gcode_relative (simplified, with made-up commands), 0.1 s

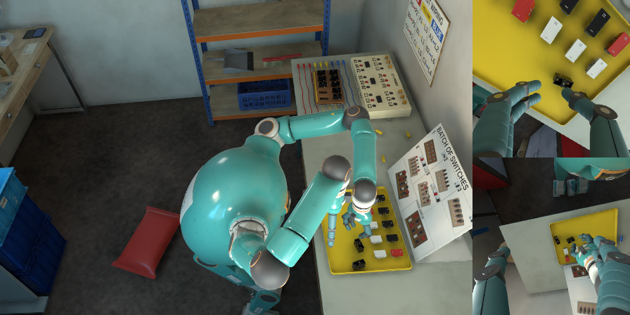R 320 -190 1153, 0 0 -100, 0 100 0, 126, tips 0 -75 146, 12 74 147, -12 74 147. L 418 -65 907, -1 0 -100, 69 -72 -1, 31, tips 0 25 145, 12 -24 147, -12 -24 146. Base. Camera 272 -866 2188, -20 64 -74, 98 16 -12

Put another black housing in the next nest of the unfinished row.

T2 G91 G1 X3.1 Y-24.0 Z-0.3 A-0.1 B0.0 C-4.4 S31.0
